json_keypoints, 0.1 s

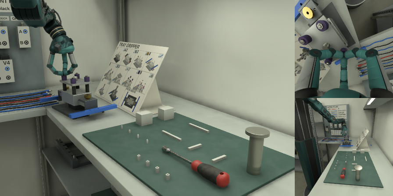R 217 484 149, -1 0 -100, -76 65 1, 6, tips 0 -11 137, 10 6 137, -10 6 137. Base. Camera 197 -730 361, 29 92 -26, 95 -30 0
{"arm": {"points": [218.3, 483.7, 269.1, 227.2, 475.2, 149.1, 207.5, 492.1, 149.2], "thumb": [0.0, -10.9, 136.5], "index": [9.6, 5.5, 136.8], "middle": [-10.2, 5.9, 136.8]}, "base": [0.0, 0.0, 0.000]}

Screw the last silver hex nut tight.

{"arm": {"points": [218.8, 482.1, 268.0, 233.1, 479.6, 147.9, 202.9, 485.7, 148.1], "thumb": [0.0, -13.4, 136.6], "index": [11.0, 6.2, 136.8], "middle": [-13.2, 7.9, 136.8]}}
